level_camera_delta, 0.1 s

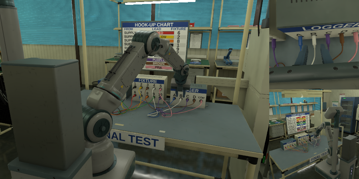R 291 374 1172, 16 86 49, 95 0 -30, 31. Base. Camera 466, 0 28 96, 100 0 0

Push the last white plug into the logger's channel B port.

R487455460499500500506 B500500500
